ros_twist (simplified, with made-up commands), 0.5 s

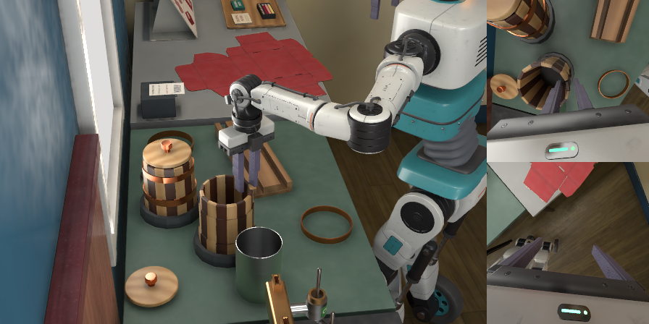R 381 -318 321, 0 0 -100, 0 -100 0, 128. L 272 547 169, 0 0 -100, -28 -96 0, 30. Base. Camera -516 1555 1130, 51 -64 -57, -78 -62 0

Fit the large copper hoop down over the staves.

right_twist: {linear: {x: 0.000, y: 0.000, z: 0.000}, angular: {x: 0.00, y: 0.00, z: 0.00}}
right_gripper: {position: 0.128}
left_twist: {linear: {x: -0.026, y: -0.090, z: 0.083}, angular: {x: 0.00, y: 0.00, z: 0.00}}
left_gripper: {position: 0.030}
cmd_vel: {linear: {x: 0.000, y: 0.000}, angular: {z: 0.000}}
